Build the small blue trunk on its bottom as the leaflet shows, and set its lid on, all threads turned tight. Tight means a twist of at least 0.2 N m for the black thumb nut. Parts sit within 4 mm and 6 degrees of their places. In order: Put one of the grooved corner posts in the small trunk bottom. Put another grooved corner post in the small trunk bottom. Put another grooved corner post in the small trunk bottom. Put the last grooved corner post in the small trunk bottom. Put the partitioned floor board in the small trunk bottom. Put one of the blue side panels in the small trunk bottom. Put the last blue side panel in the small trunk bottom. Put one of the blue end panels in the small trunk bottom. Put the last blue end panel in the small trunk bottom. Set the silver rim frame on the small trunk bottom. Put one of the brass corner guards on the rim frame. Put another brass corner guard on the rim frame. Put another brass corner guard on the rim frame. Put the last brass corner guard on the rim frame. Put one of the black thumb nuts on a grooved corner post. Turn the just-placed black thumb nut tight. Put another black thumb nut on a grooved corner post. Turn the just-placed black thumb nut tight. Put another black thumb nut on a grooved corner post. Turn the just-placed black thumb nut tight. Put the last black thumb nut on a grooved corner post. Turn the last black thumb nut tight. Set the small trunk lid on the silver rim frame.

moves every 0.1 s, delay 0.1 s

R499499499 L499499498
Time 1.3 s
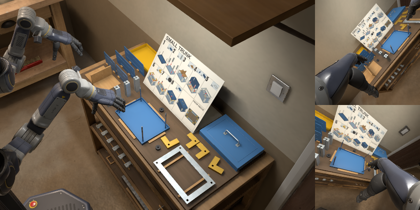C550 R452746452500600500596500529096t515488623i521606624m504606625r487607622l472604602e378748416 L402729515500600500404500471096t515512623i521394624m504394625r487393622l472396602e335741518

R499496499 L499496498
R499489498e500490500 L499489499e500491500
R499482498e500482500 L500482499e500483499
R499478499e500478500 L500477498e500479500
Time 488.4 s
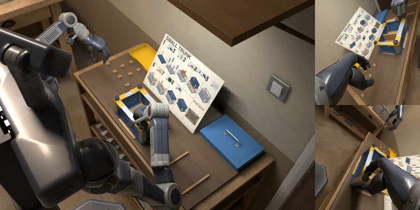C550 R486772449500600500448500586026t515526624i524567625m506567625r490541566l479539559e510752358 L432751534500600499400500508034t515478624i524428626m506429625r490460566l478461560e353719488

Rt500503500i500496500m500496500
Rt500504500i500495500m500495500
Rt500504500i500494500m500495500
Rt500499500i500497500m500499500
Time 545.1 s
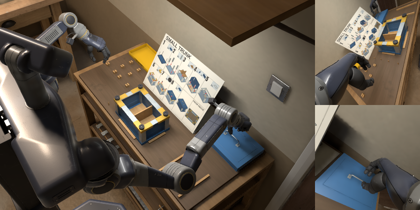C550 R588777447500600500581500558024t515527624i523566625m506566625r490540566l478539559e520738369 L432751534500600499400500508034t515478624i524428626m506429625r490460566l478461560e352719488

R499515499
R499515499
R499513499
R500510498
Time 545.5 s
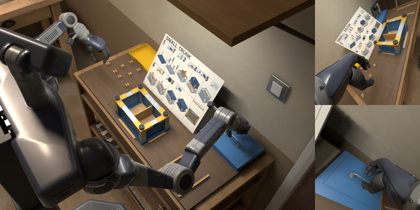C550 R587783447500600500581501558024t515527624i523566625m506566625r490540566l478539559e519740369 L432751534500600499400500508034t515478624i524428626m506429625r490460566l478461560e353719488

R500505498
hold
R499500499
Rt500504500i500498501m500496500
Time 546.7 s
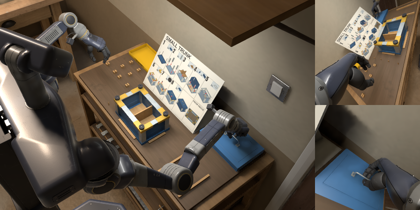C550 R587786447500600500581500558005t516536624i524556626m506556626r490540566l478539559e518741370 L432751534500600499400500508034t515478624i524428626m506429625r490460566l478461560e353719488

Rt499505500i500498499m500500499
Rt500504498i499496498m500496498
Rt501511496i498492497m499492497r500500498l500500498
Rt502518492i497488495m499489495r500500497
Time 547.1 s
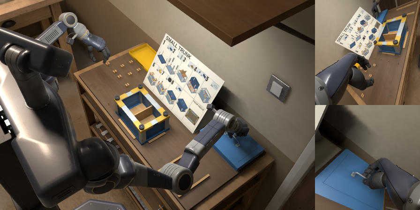C550 R587786447500600500581500558001t515538624i524554626m506555626r490540566l478539559e518741370 L432751534500600499400500508034t515478624i524428626m506429625r490460566l478461560e352719488

Rt502519492m499489495l501500497
Rt503520492i498489496r500500497
Rr500500497l501501498
R500497498l501501498
R500494498t502519492r500500497l500500498
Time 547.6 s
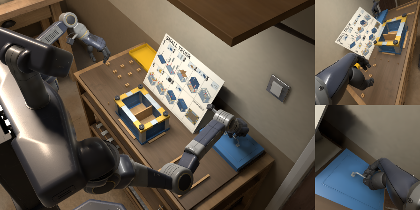C550 R587786447500600500581501558000t515539624i524553626m506554625r490540561l479540555e518741369 L432751534500600499400500508034t515478624i524428626m506429625r490460566l478461560e352719488

R500489499l500500498
R500484499
R499482499r500501498l500501498e505494498
R499488498
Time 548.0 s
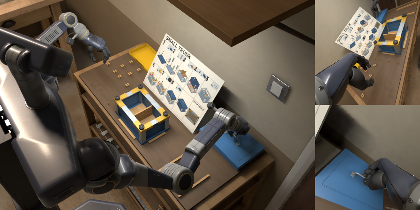C550 R587782447500600500581500558000t515539624i525553626m506554626r491540559l479540553e520740369 L432751534500600499400500508034t515478624i524428626m506429625r490460566l478461560e352720488

hold
R500498499r499501499l500501499
hold
hold
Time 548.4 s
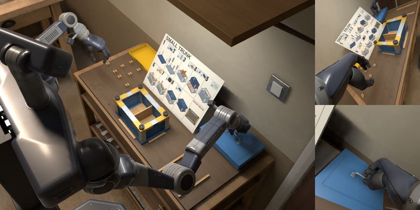C550 R587780447500600500581500558000t515539624i525553626m506554626r490541557l478541552e520739369 L432751534500600499400500508034t515478624i524428626m506429625r490460566l478461560e352720488

Rt503519492r500501499
R497497497
R494495493
R487491487
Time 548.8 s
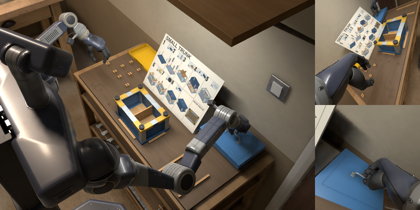C550 R587779447500600500581500558000t516539624i525553626m506554626r490542556l478542551e520740367 L432751534500600499400500508034t515478624i524428626m506429625r490460566l478461560e352720488

R478486480
R471481473
R466477468
R464476466e486516475
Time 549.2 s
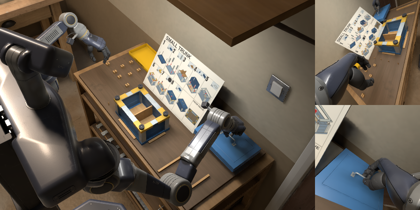C550 R578774439500600500581500558000t516539624i525553626m506553626r490542556l478542551e516746360 L432751534500600499400500508034t515478624i524428626m506429625r490460566l478461560e352720488

R463476465e486514477
R463476465i496489495r500501499e485513481
R463475466e486511484
R463475466e487509486
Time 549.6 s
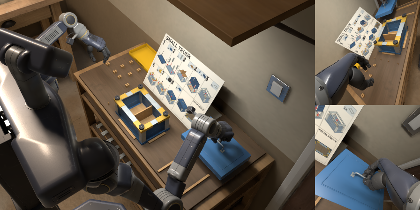C550 R562764425501600500581499558000t516538624i524553626m506553626r490542556l478542551e509754350 L432751534500600499400500508034t515478624i524428626m506429625r490460566l478461560e353719488

R462476466e488508488
R463478472499500501500e492506492
R464481482e497503498
R464486498499500501500e502500506
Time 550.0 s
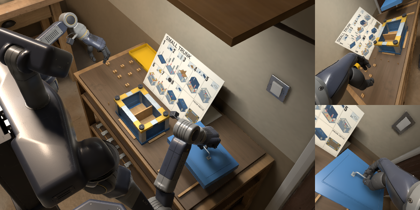C550 R544753410501600500581499558000t516538624i523553626m506553625r490543556l478542551e502758345 L432751534500600499400500508034t515478624i524428626m506429625r490460566l478461560e353719488

R465491517e508496516
R466495531499501500500e512493524
R466498539e512491529
R466499542e511490534
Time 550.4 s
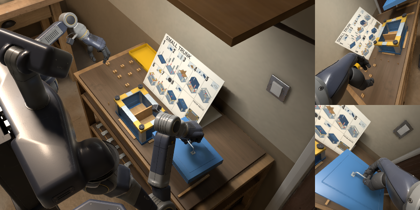C550 R531750417501600500582500557000t516538624i523553626m506553625r490543556l478542551e505757351 L432751534500600499400500508034t515478624i524428626m506429625r490460566l478461560e353719489

R467499542e508489537
R467499542e505488539
R467499542500500500500e502487540
R467498542e498486541
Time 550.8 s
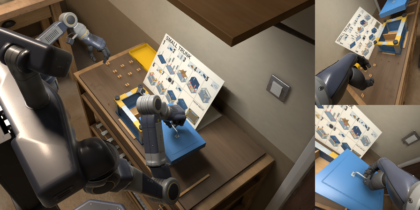C550 R514750439501600499582500557000t516538624i523553626m506553625r490543556l478542551e508750371 L432751534500600499400500508034t515478624i524428626m506429625r490460566l478461560e353719488

R467498542e495485541
R467499542e491485540
R467499542e487484539
R468499541e484483538
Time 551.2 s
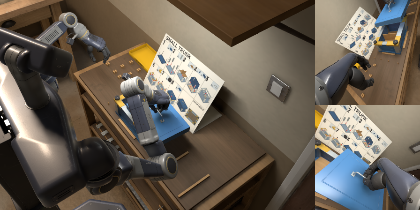C550 R499750459501600498582500557000t516538624i523553626m506553625r490543556l478542551e504743390 L432751534500600499400500508034t515478624i524428626m506429625r490460566l478461560e353719488

R468500540e482484535
R472503535501501500500e482486529
R479506526
R487508516
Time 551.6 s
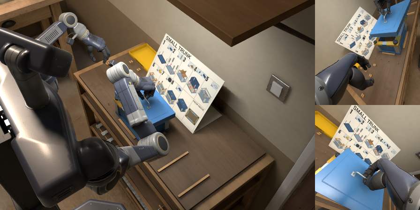C550 R487751475501600498583500556000t516538624i523553626m506553625r490543556l478542551e498738401 L432751535500600499400500508034t515478624i524428626m506429625r490460566l478461560e353719488

R494508507t501520493m499492496
R498505501
hold
hold
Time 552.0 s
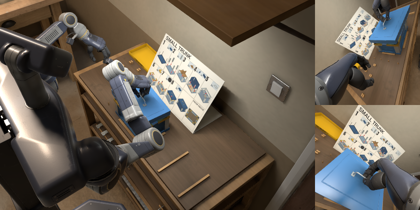C550 R484755480501600499583500556000t515538624i523553626m506553626r490543556l478542551e495738403 L432751534500600499400500508034t515478624i524428626m506429625r490460566l478461560e353719488

hold
R500500499500498499500
R500501499501497498500
R500501498501498498500
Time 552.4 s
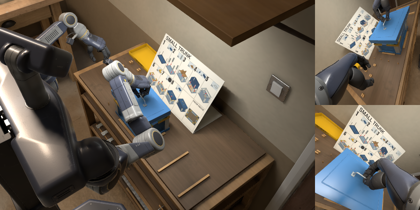C550 R484755480502600499582499558000t515538624i523553626m505553626r490543556l478542551e495738402 L432751534500600499400500508034t515478624i524428626m506429625r490460566l478461560e353719488

R500501498500498498500
hold
hold
hold
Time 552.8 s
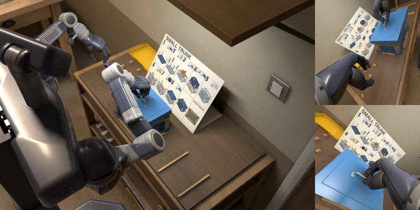C550 R484756480504600499580497560000t515538624i523553626m505553626r490543556l478542551e496739402 L432751534500600499400500508034t515478624i524428626m506429625r490460566l478461560e353719488

R499500498
R499502498500500499500
R500503498499500499500
R500503499t503520492i499490496m500491495
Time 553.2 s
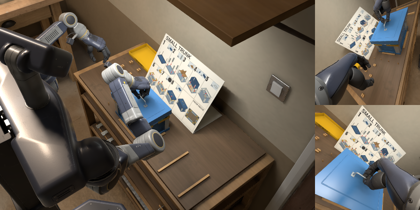C550 R484757480505600499580497560000t515539624i523553626m505553626r490543556l478542551e495739402 L432751534500600499400500508034t515478624i524428626m506429625r490460566l478461560e353719488

R499503499
R499504498
R500504498
R500503498
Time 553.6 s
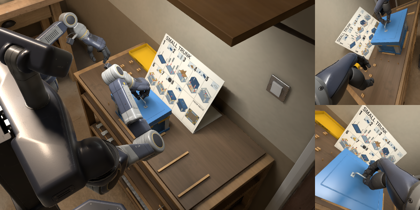C550 R484759480505600498580497560000t515538624i524553626m506553626r490543556l478542551e495740401 L432751534500600499400500508034t515478624i524428626m506429625r490460566l478461560e353719488

R500503498
R500503498
R500505499
R500504499
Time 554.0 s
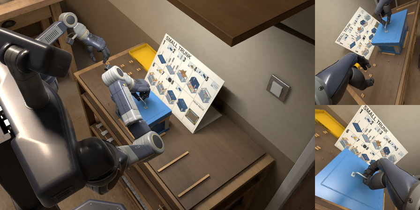C550 R484761480505600498580497560000t516543623i524551625m506551624r490543556l478542551e495741401 L432751534500600499400500508034t515478624i524428626m506429625r490460566l478461560e353719488

R500503498i497490496m499493496
R500503498
hold
hold
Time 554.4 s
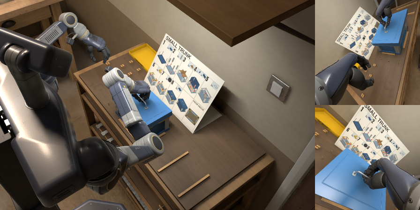C550 R484763480505600498580497559000t515543623i524551625m505550624r490543556l478542551e495742400 L432751534500600499400500508034t515478624i524428626m506429625r490460566l478461560e353719488

R499499499
hold
hold
R500495498
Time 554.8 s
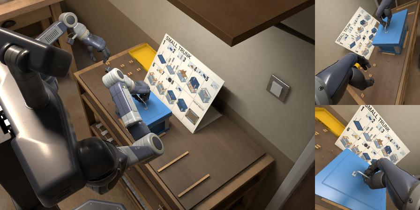C550 R484764480505600498580497559000t515543623i524551625m505550624r490543556l478542551e494742400 L432751534500600499400500508034t515478624i524428626m506429625r490460566l478461560e353719488

R500492498
R500489498
R499487498
R500489499
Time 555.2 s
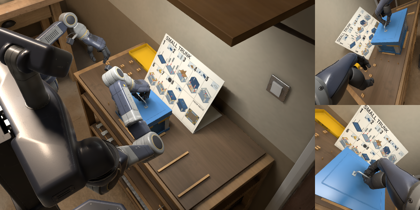C550 R484760480505600498580497559000t515543623i524551625m505550624r490543556l478542551e495741401 L432751534500600499400500508034t515478624i524428626m506429625r490460566l478461560e353719488

R500492499
R500495498
hold
hold
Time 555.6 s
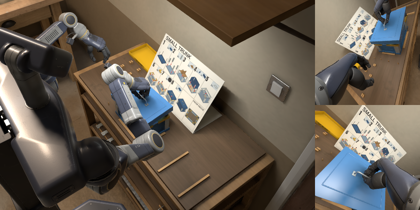C550 R484758480505600498580497559000t515543623i524551625m505550624r490543556l478542551e495740402 L432751534500600499400500508034t515478624i524428626m506429625r490460566l478461560e353719488

hold
hold
hold
R499499498500502501500
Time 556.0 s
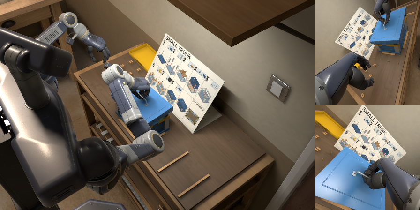C550 R484758480505600498580497559000t515543623i524551625m505550624r490543556l478542551e495740402 L432751534500600499400500508034t515478624i524428626m506429625r490460566l478461560e353719488

R499499498500504501500
R499499498500504501500
R499499497500504502500
hold
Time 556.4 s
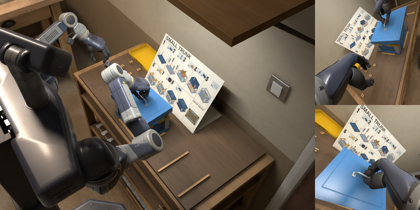C550 R483758479502600498584499555000t515544623i524550625m505550624r490543556l478542551e494740402 L432751534500600499400500508034t515478624i524428626m506429625r490460566l478461560e353719488

hold
hold
hold
hold
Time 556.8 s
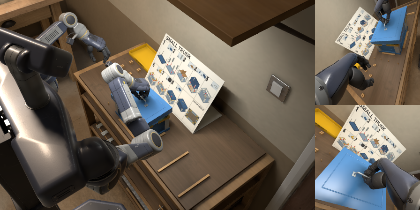C550 R483758479502600498584500554000t515544623i524550625m505550624r490543556l478542551e494740402 L432751534500600499400500508034t515478624i524428626m506429625r490460566l478461560e353719488

Rt503514494
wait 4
R500498499501502501500
R500498499501503501500
R500499498501503501500
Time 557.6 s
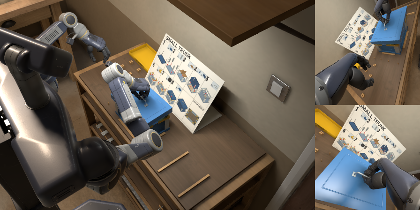C550 R483758479501600498585500553000t515544623i524550625m505550624r490543556l478542551e494740403 L432751534500600499400500508034t515478624i524428626m506429625r490460566l478461560e353719488

R500499498500503501500
R500499498500502501500
hold
hold
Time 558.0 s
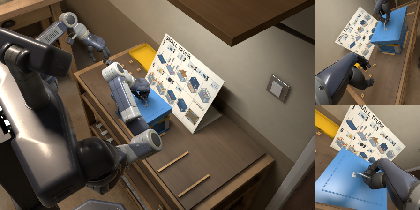C550 R483758479500600499587501549000t515544623i524550625m505550624r490543556l478542551e493740403 L432751534500600499400500508034t515478624i524428626m506429625r490460566l478461560e353719488

R499498498501502500500
R499498498501503501500
R500499498501503501500
R500499498501503501500
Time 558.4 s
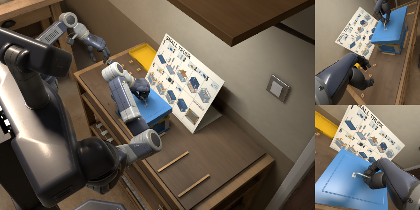C550 R483758479499600499588501547000t515544623i524550625m505550624r490543556l478542551e493740403 L432751534500600499400500508034t515478624i524428626m506429625r490460566l478461560e353719488

Rt504513494
hold
hold
R500498499501501500500
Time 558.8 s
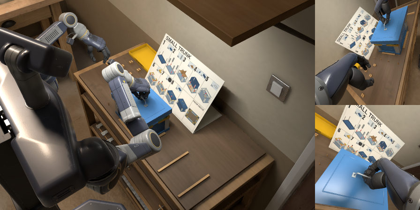C550 R483758479498600500589502545000t515544622i524550625m505550624r490543556l478542551e492740403 L432751534500600499400500508034t515478624i524428626m506429625r490460566l478461560e353719488

R500498499501502501500t503513495i497491496e502496502
R499498498500502501500
R500498498500502501500
hold
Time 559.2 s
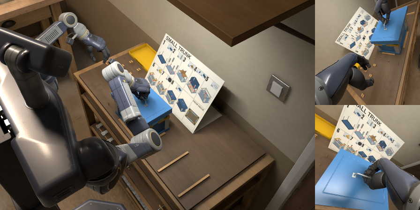C550 R483758479497600501590502543000t515544622i523550625m505550624r490543556l478542551e493739403 L432751534500600499400500508034t515478624i524428626m506429625r490460566l478461560e353719488

hold
hold
R499500499501500500500
R500501498
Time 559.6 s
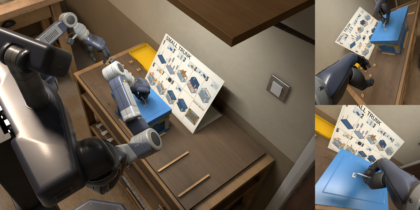C550 R483758479496600501591503542000t515544623i523550625m505550624r490543556l478542551e493739403 L432751534500600499400500508034t515478624i524428626m506429625r490460566l478461560e353719488

R500502498501500501500
R500502498501501501500
R500502498
R500503498501500500500
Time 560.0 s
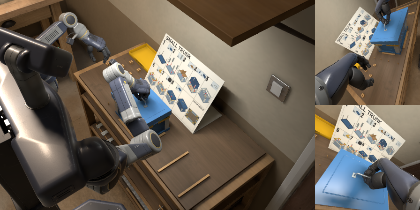C550 R483760479495600502591503541000t515544623i523550625m505550624r490543556l478542551e493740402 L432751534500600499400500508034t515478624i524428626m506429625r490460566l478461560e353719488

R500503498
R500503499
R500503499
R499504498
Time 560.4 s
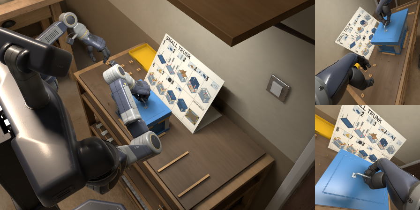C550 R483762479495600503591503542000t515544623i523550625m505550624r490543556l478542551e492742401 L432751534500600499400500508034t515478624i524428626m506429625r490460566l478461560e353719488

R499504498
R500503498
R500503498
R500503499
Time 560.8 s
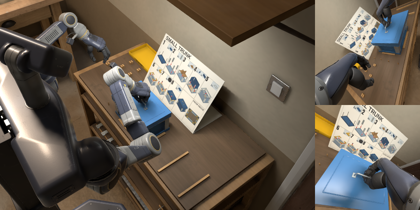C550 R483764479495600503591503542000t515544623i523550625m505550624r490543556l478542551e492742401 L432751534500600499400500508034t515478624i524428626m506429625r490460566l478461560e353719488

R500503499
R500503498
R500501498
hold
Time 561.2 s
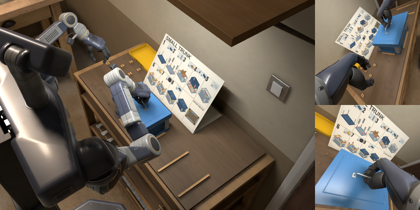C550 R483766479495600503591503542000t515544623i523550625m505549623r490543556l478542551e492743400 L432751534500600499400500508034t515478624i524428626m506429625r490460566l478461560e353719488

Rt502514494i498492497
hold
R500500498t501509496i499496497m500497498r500499502l501499501
Rt501502499i500500499m501500500l500499501
Rt500494501i500506500m500506501l500500502
Rt500490502i501509501m501510502r500499502l500499503
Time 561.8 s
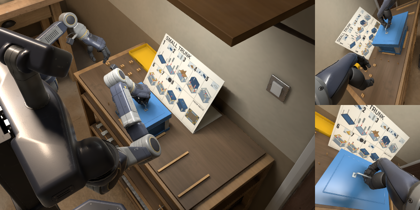C550 R483766479495600503591503542000t515543622i523552625m506551624r490542558l478541552e492743400 L432751534500600499400500508034t515478624i524428626m506429625r490460566l478461560e353719488

Ri501508501r500499506
R499499499t500493501i500505501m501506501l501497504
Ri500502500l501498503
Rr500500502l501499503
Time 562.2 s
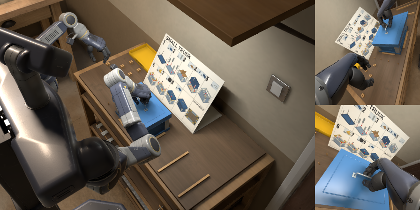C550 R483766479495600503591503542012t515534624i524560626m506560625r490541563l479538557e492743400 L432751534500600499400500508034t515478624i524428626m506429625r490460566l478461560e353719488

R500499498t500496500i500504500m500503500r500500502
R500494498t500494500i500506500m500506500
R500487498r500500502l500500501
R500478494
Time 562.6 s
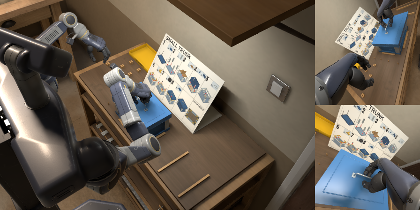C550 R483763479495600503591503542022t515529624i524565625m506565625r490541565l479539558e492742401 L432751534500600499400500508034t515478624i524428626m506429625r490460566l478461560e353719488

R501472487500499500500l500500501
R503472476500497499500
R504474468500497499500e526490492
R503481468500497499500e548468490
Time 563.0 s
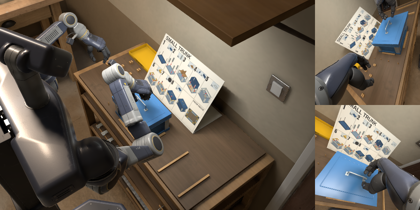C550 R484752470496600503590502544024t515527624i524566625m506566625r490541566l479538559e498740399 L432751534500600499400500508034t515478624i524428626m506429625r490460566l478461560e353720488

R504490470499497499500e549462488
R505495471498498500500e537469487
R504494471499498500500e530474486
R504490463499496499500e532470480
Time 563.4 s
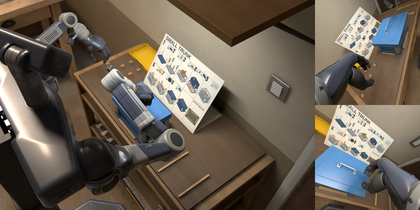C550 R486748458497600503588501548024t515527624i524566625m506566625r490541566l479538559e516726393 L432751534500600499400500508034t515478624i524428626m506429625r490460566l478461560e353720488

R506488452499495499500e534466472
R507487446499495499500e531467467
R507487446498495499500e526466466
R506488452498495499500e522465466
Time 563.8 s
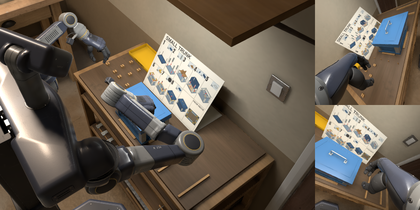C550 R489743439499600502584499554024t515527624i524566625m506566625r490541566l479538559e527715383 L432751534500600499400500508034t515478624i524428626m506429625r490460566l478461560e353719488

R505491460498496500500e516468468
R503494472499498500500e510476476
R502496483499499500500e505483485
R501497492499499500500
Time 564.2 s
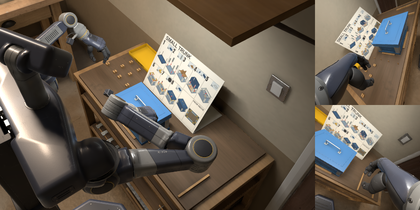C550 R491740423500600501581499558024t515527624i524566625m506566625r490541566l479538559e535700368 L432751534500600499400500508034t515478624i524428626m506429625r490460566l478461560e353719488

R500499497
hold
hold
hold
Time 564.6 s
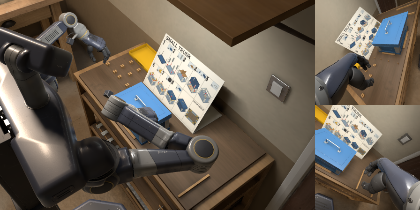C550 R491739423500600500581500558024t515527624i524566625m506566625r490541566l479538559e535700368 L432751534500600499400500508034t515478624i524428626m506429625r490460566l478461560e353719488

hold
hold
hold
hold
